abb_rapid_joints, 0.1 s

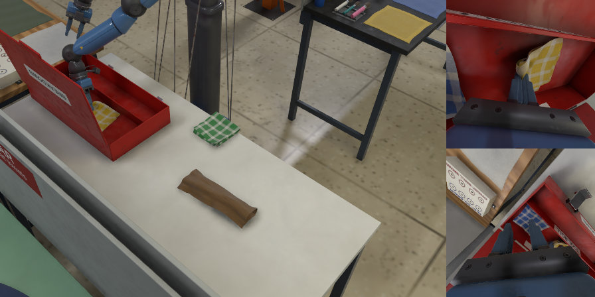R joints -2 -15 132 -8 -91 -52, 423 -234 210, 45 -12 -88, -69 58 -43, 35. L joints -35 44 17 -29 -71 45, 558 7 33, 16 44 -88, 0 89 45, 3. Torso joints 828. Base. Camera 1274 1345 1305, -52 -45 -72, -67 74 3
T_ROB_R: MoveAbsJ [-2.2,-14.5,132.5,-8.2,-91.3,-52.4], vmax, fine, tool0;
T_ROB_R: g_MoveTo 35.2;
T_ROB_L: MoveAbsJ [-34.8,44.1,16.8,-28.7,-71.0,44.6], vmax, fine, tool0;
T_ROB_L: g_MoveTo 3.3;
Set_torso [827.9];
Set_base [0.0,0.0,0.0];

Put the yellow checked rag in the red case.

T_ROB_R: MoveAbsJ [-2.3,-14.5,132.5,-8.2,-91.3,-52.4], vmax, fine, tool0;
T_ROB_L: MoveAbsJ [-35.0,48.1,8.8,-28.4,-66.9,46.6], vmax, fine, tool0;
T_ROB_L: g_MoveTo 0.0;
Set_base [0.0,0.1,0.0];
